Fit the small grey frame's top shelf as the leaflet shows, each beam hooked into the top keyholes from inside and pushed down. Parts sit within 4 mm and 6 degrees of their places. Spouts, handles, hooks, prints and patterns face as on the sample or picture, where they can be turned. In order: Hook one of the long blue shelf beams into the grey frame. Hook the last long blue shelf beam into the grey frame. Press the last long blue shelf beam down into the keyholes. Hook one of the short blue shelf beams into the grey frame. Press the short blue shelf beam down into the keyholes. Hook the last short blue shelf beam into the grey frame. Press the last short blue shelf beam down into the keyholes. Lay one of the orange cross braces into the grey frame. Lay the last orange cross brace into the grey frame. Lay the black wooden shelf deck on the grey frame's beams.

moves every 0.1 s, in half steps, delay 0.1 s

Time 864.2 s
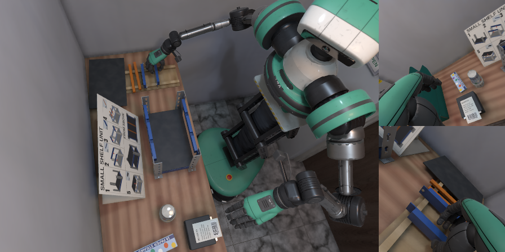C565 R486796462501600500407501464028t515525625i521568626m504568625r488569621l473571609e585723493 L564700274500600500593500536096t515512623i521394624m504394625r487393622l472396602e652706273

R500518500
hold
hold
hold
hold
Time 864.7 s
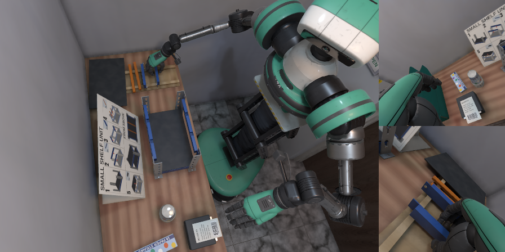C565 R486800462501600500407501464028t515525625i521568626m504568625r488569621l473571609e585724491 L564700274500600500593500536096t515512623i521394624m504394625r487393622l472396602e652706273

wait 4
Rt500506500i500494500m500495500r500495500l500495500
hold
Rt500506500i500493500m500495500r500495500l500495500
Rt500506500i500493500m500495500r500495500l500496500
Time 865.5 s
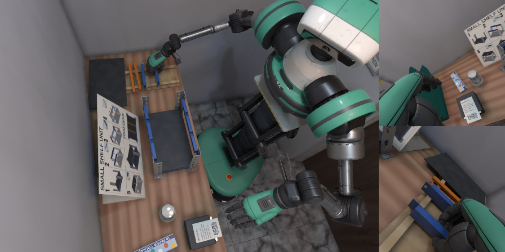C565 R486800462501600500407501464018t515530625i521563626m504564625r488564621l473566609e585724491 L564700274500600500593500536096t515512623i521394624m504394625r487393622l472396602e652706273

Rt500506500i500493500m500495500r500495500l500496500
Rt500501499i500498499m500495500r500495500l500496500
R502500500m500495500r500495500l500496500
Rm500495500r500495500l500496500
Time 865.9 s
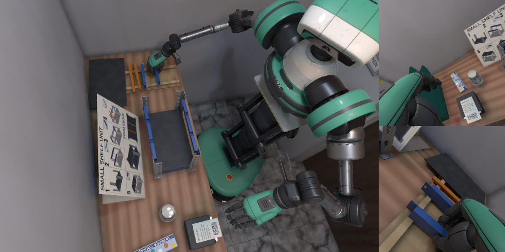C565 R486799462501600500407500464012t515532625i521560626m504558625r488558622l472561609e585724491 L564700274500600500593500536096t515512623i521394624m504394625r487393622l472396602e652706273

Rt501510498i499494499m500499499r500495500l500494500
Rt502524492i499487496m500497497
Rt504536484i499481493m500493496
Rt504538481i499478490m500491495r501494497
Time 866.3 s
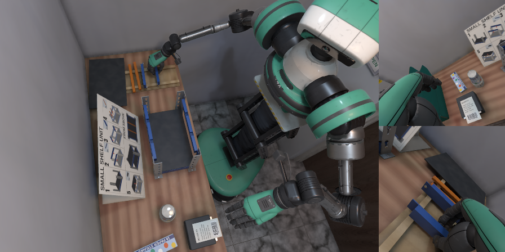C565 R486799462501600500407500464009t516534624i521559626m504557625r487554622l472555609e585724492 L564700274500600500593500536096t515512623i521394624m504394625r487393622l472396602e652706273

R500490500t504536482r501493497l500499500
R500472500m501490495
R500456500i503475489r500497499
R500444500t502534483r500499500
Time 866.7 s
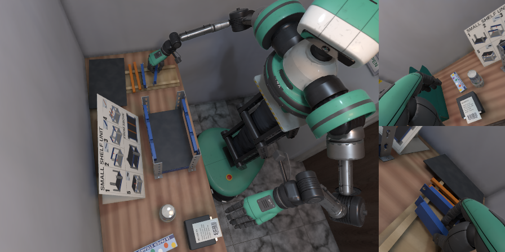C565 R486796462501600500407501464007t517536624i516560626m503556624r488550620l472554609e586724493 L564700274500600500593500536096t515512623i521394624m504394625r487393622l472396602e652706273

R500450500
hold
R500494498t500536482i496477489m501492496r501494497
hold
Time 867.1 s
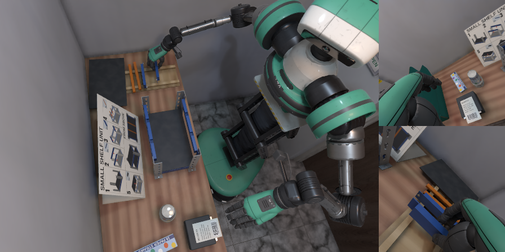C565 R486788462501600500407500464007t517535624i524559626m504556625r488553622l472554609e586720496 L565700274500600500593500536096t515512623i521394624m504394625r487393622l472396602e652706273

hold
R501474494i494480491
R503446488500498500500
R505418481
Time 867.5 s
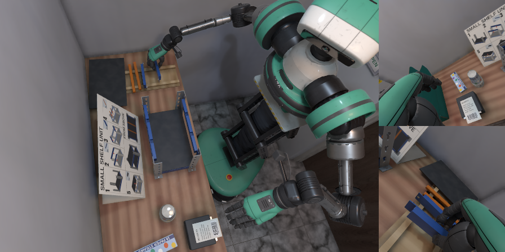C565 R486785461501600500407500464008t516534625i525557625m505556625r488554622l472554609e586720496 L564700274500600500593500536096t515512623i521394624m504394625r487393622l472396602e652706273

R507404473500496500500
R509398459500490500500
R510404445498482500500
R512416429498474500500
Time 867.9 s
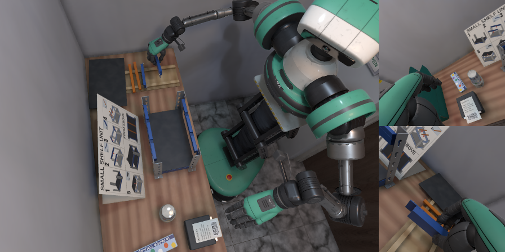C565 R488765454500600500409500459008t516534625i524557625m505556625r488554622l472554609e586714500 L565700274500600500593500536096t515512623i521394624m504394625r487393622l472396602e652706273

R515428417500468500500i495479490
R519444410500464500500
R520456408498462500500
R520466406498462500500
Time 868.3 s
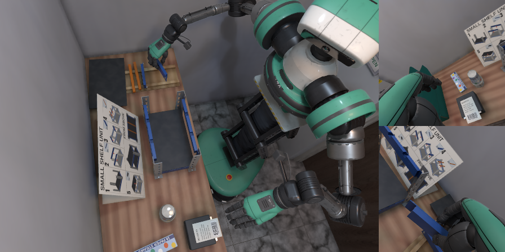C565 R492751437500600500421500439008t516534625i525557625m505556625r488554622l472554609e579709501 L564700274500600500593500536096t515512623i521394624m504394625r487393622l472396602e652706273

R519470404498462501500
R520474400498462501500
R520478398498462500500
R521482396498462500500
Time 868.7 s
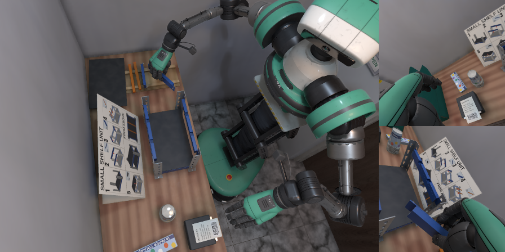C565 R496745416500600499441499419008t516534625i525557625m505556625r488554622l472554609e570710496 L564700274500600500593500536096t515512623i521394624m504394625r487393622l472396602e652706273

R521486394498462501500
R522492392498462501500i495478490m500493497r501492496
R524494392498462500500
R524496392498462500500
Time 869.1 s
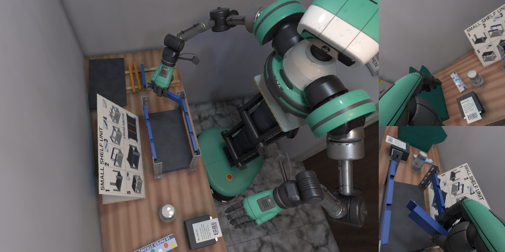C565 R500743394500600498466498406008t516534624i521558626m505556625r488553621l472554609e559716482 L564700274500600500593500536096t515512623i521394624m504394625r487393622l472396602e652706273

R522498390498462500500r501495498
R522500390498462501500
R522500390498462501500
R524500391498464500500
